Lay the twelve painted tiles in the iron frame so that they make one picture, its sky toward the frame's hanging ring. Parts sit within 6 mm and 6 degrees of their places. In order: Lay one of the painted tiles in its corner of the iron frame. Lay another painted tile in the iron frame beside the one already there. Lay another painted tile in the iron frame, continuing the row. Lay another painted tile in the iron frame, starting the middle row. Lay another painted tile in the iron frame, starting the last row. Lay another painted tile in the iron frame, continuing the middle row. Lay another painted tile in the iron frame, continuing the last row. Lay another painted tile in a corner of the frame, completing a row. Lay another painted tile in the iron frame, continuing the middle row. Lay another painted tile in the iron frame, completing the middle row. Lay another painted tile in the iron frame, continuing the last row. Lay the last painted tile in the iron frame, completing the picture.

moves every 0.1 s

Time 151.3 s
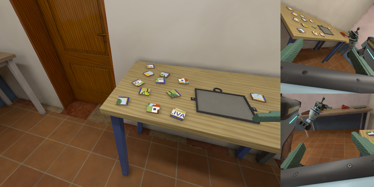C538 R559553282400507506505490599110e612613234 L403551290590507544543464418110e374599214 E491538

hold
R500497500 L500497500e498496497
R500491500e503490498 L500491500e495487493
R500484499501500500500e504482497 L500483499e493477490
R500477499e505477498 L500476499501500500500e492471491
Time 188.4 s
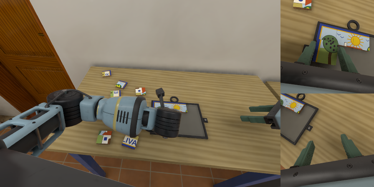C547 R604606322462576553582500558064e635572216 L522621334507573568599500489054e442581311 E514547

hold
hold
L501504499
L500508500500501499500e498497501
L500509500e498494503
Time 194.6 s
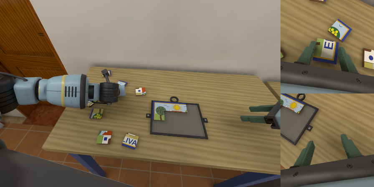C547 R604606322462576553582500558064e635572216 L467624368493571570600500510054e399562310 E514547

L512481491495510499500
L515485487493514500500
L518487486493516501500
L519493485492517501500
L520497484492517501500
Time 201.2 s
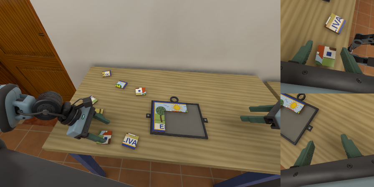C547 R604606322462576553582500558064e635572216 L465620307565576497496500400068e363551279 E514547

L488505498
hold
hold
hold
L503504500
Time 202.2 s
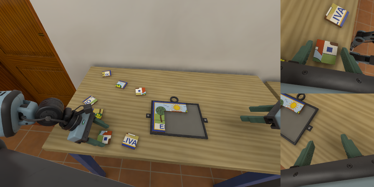C547 R604606322462576553582500558064e635572216 L464627306564577497496500400068e364552280 E514547

L499506500
hold
L500501500
hold
hold
L500500500500500500480
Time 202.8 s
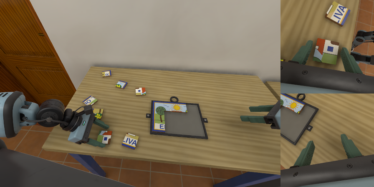C547 R604606322462576553582500558064e635572216 L464628306564577497496500400068e364553280 E514547

hold
hold
hold
L500499500
L500493500500500500491e500495500
L502486500
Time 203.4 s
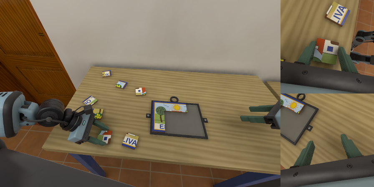C547 R604606322462576553582500558064e635572216 L464627306564577497496500400054e364552280 E514547

L509481503
L518480506499501500500
L531480510
L541484513500501499500
L548490515e535498541
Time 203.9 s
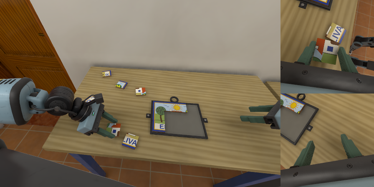C547 R604606322463576553582500558064e635572216 L476617310564577496494499400054e371551290 E514547

L551494516500501500500
L551497517
L551498517501501500500
L552500516501501499500
L552501516500501499500e549502525
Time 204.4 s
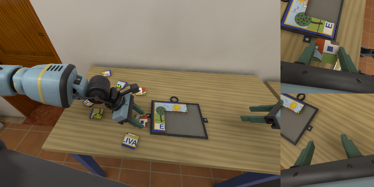C547 R604606321463576553582500558064e635572216 L504615319563577495492500400054e396551310 E514547

L552502517500501500500
L551505517500501500500
L547508515500501500500
L542508514
L533508512501501499500
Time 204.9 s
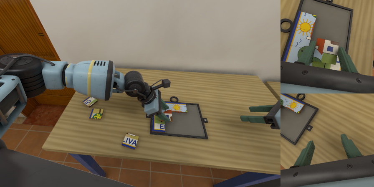C547 R604606322463576553582500558064e635572216 L531619327563577493490499401054e422555318 E514547

L523508509
L511505505
L503502501
hold
hold
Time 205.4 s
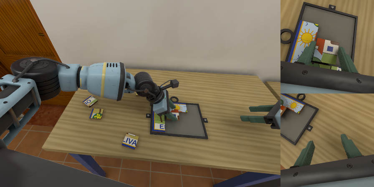C547 R604606322462576553582500558064e635572216 L537621329564577493489500401054e429558318 E514547

hold
hold
L499505501499500501500
L499509502
L499509502
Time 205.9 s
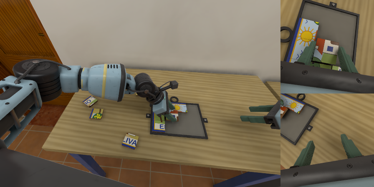C547 R604606322462576553582500558064e635572216 L537624329563577492489499401054e429559318 E514547

L499507502
L499505501
L499505501
L498504502503500500500
L498503502505500500500e499494501
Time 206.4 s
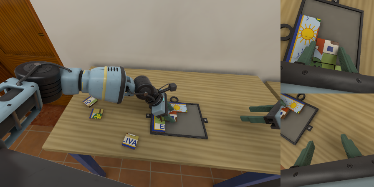C547 R604606322462576553582500558064e635572216 L536626330563577494489502401054e429561318 E514547

L498501502505500499500
L498500501503500499500
hold
hold
L499500501500500501510
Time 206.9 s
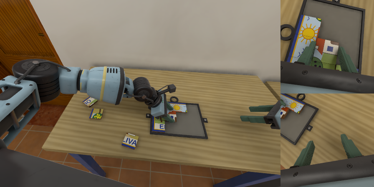C547 R604606322462576553582500558064e635572216 L536627331564577497489505401054e429559318 E514547

hold
hold
hold
L500499500
L500493500
L499487500
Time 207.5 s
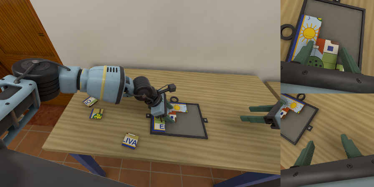C547 R604606322462576553582500558064e635572216 L536626331564577497489505401064e429559318 E514547

L491482502500501500500
L481480504500503500504
L468481508500505500500
L457487509499507501500
L450493511499508501500
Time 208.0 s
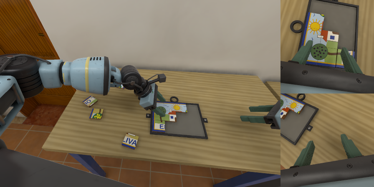C547 R604606322462576553582500558064e635572216 L523616334563578493483505402068e416555317 E514547

L447498512499509501500
L446500512499509501500e464502487
L445500513499509501500e468500487
L445500513499509501500e471501486
L445500512499509501500e474501486
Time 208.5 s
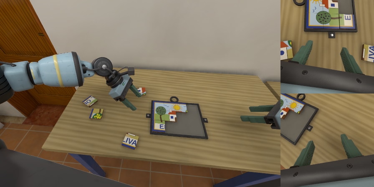C547 R604606322462576553582500558064e635572216 L493615341560578482467503406068e397556310 E514547

L446500512500508501500e477498487
L446500512500508501500
L446500513499509501500
L445501512499509501500
L446500512499509502500
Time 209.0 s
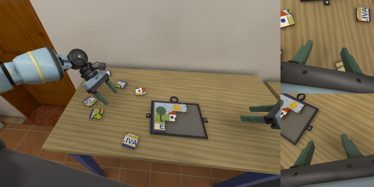C547 R604606322462576553582500558064e635572216 L464615348555579472452502412068e387556304 E514547

L446500512500508502500
L449503512500508501500
L454506511500507501500
L465508508500506501500
L475508505500504501500e504499504
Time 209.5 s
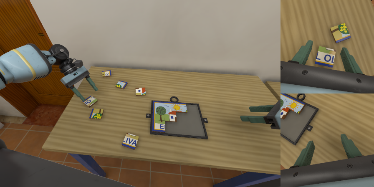C547 R604606322462576553582500558064e635572216 L438617354550579464441501419068e386557303 E514547

L487505503500502501500
L497501501500501501500
hold
L501500500
L500501500
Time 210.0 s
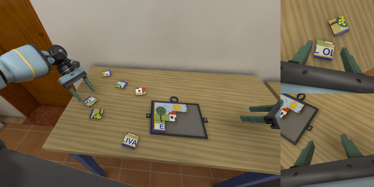C547 R604606322462576553582500558064e635572216 L435619355548580463439500421068e387556303 E514547

L502506500
L503512500
L504516499499501500500
L503516499
L502514500
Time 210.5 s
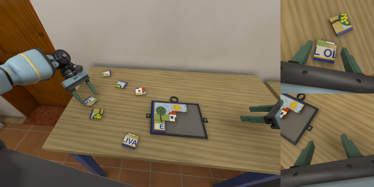C547 R604606322462576553582500558064e635572216 L436625355548579462438499421068e389559304 E514547

L500512500
L500508500
L500504500
hold
hold
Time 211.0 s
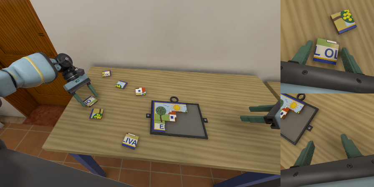C547 R604606322462576553582500558064e635572216 L436628355548579462438499421068e390561305 E514547

L500500500500500500480
hold
hold
hold
L500499500
L500494500500500500491
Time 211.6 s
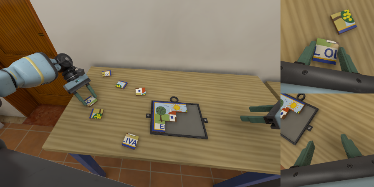C547 R604606322462576553582500558064e635572216 L436628355548579462438499421054e390561305 E514547

L501486499
L505481498500497499500
L511479496500493499500
L519481493500489500500
L525484491500485500500
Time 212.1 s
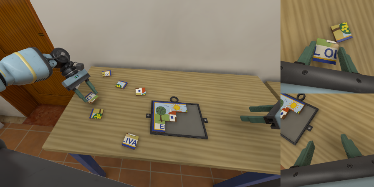C547 R604606322462576553582500558064e635572216 L441619353551579467446500416054e384557302 E514547

L529488490500482499500
L530492490500481499500
L531497490500481499500
L532499490500481500500e492494493
L532500489499480500500e495493496
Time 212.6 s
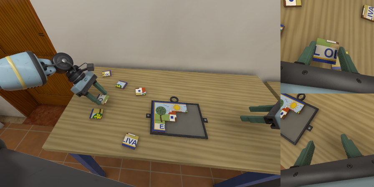C547 R604606322462576553582500558064e635572216 L458616347559579487478500402054e377555296 E514547

L531500490499480500500
L531501489500481500500
L531500489500481500500
L530499489500481499500
L530499490500481499500
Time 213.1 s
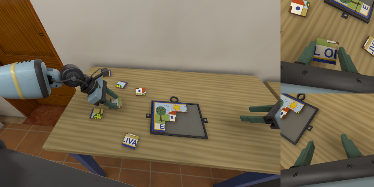C547 R604607322462576553582500558064e635572216 L475616341560579509514500401054e378553297 E514547

L530500489499481500500
L530500489499481500500e515510512
L530500490500480500500
L530501490500480500500
L531499490500480499500
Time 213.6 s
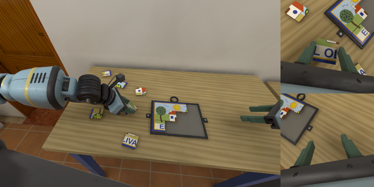C547 R604606322462576553582500558064e635572216 L491616335553580528547500412054e387557304 E514547

L531500490500480499500
L530500490500480500500
L531499489500480500500e544515518
L531499488500480499500e549508518
L530500488500480499500e552508514
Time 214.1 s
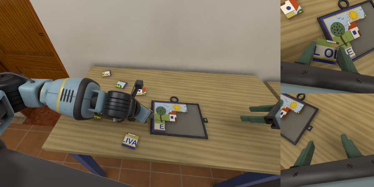C547 R604606321463576553582500558064e635572216 L508616328540579546576499435054e409565313 E514547

L530500488500480500500e555511510
L531501488500480500500e557513506
L531504488500480500500
L530505488500480500500
L528507488499482500500e553504495
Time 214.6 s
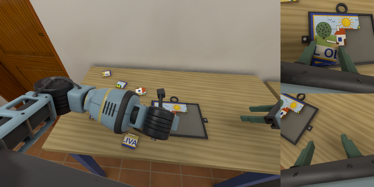C547 R604606321462576553582500558064e635572216 L524617322520579558595499468054e439572315 E514547

L526508489500484500500e549492496
L521508491500487500500e540488496
L515508494500490499500e530489496
L508505497500494499500e516493498
hold
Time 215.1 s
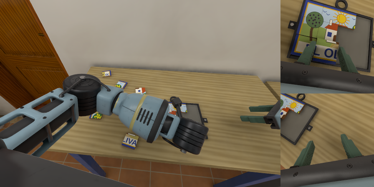C547 R604606322462576553582500558064e635572216 L534621318507579561599499490054e458568313 E514547

L500500500
hold
hold
L501503501500501501500
L501507501e502496501
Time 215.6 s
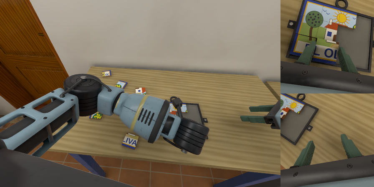C547 R604606322462576553582500558064e635572216 L534622318507579561599500489054e459568313 E514547

L500508501500501500500e502493501
L500506501500501500500e501493501
L499505502e500496501
L499506502
L499504502500500502500
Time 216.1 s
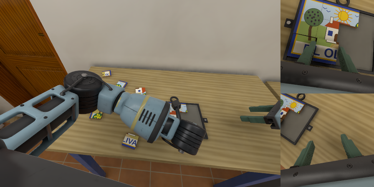C547 R604606322462576553582500558064e635572216 L534626319507579560599500488054e459566313 E514547

L498503501500500504500
L498502501500500504500
L498501501501500503500
L498500500501500502500
L499500500
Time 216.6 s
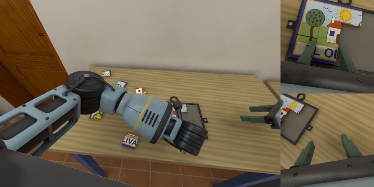C547 R604606322462576553582500558064e635572216 L533626319503579561599505488054e461566313 E514547

hold
hold
L499500500500500500510
hold
hold
hold
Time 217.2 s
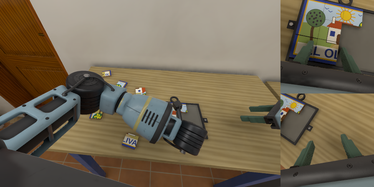C547 R604606322462576553582500558064e635572216 L533626319503579561599505488064e461566313 E514547

hold
L501494500
L500487500
L495482505500501500500
L488480513500501500504
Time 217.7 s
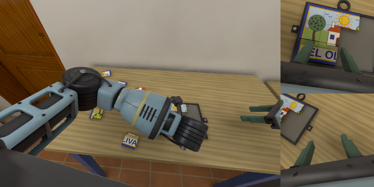C547 R604606322462576553582500558064e635572216 L531621321503579561599506488064e459563314 E514547

L480482523501502499500
L473487530502503499500
L466492537503504499500
L463497540503505499500e452488506
L462500541503505499500e451489503
